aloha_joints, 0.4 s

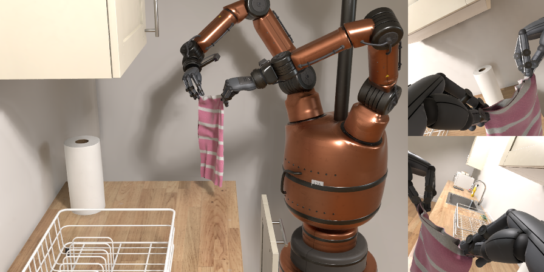R joints 6 15 -19 106 -112 -53 95, 500 -221 1248, 11 61 -79, 89 30 35, 0, tips 12 39 105, 20 40 105, 3 42 106, -11 38 102. L joints 6 30 38 110 59 -5 -63, 501 -104 1251, 7 -57 -82, -89 33 -31, 0, tips 12 -37 105, 18 -45 106, 3 -35 103, -11 -39 102. Torso joints 239. Camera 1668 1024 1694, -65 -68 -33, -72 69 -1
[0.097, 0.528, 0.657, 1.925, 1.035, -0.095, -1.104, 0.00, 0.012, -0.037, 0.105, 0.018, -0.045, 0.106, 0.003, -0.035, 0.103, -0.011, -0.039, 0.102, 0.111, 0.256, -0.327, 1.846, -1.959, -0.933, 1.654, 0.00, 0.012, 0.039, 0.105, 0.020, 0.040, 0.105, 0.003, 0.042, 0.106, -0.011, 0.038, 0.102, 0.239]

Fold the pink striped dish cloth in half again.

[-0.014, 0.456, 0.584, 1.992, 1.332, -0.206, -1.100, 0.00, 0.015, -0.058, 0.095, 0.016, -0.028, 0.099, 0.004, -0.032, 0.102, -0.011, -0.039, 0.102, 0.040, 0.161, -0.364, 1.938, -2.082, -0.774, 1.936, 0.00, 0.015, 0.061, 0.095, 0.016, 0.029, 0.100, 0.004, 0.034, 0.102, -0.011, 0.038, 0.102, 0.238]
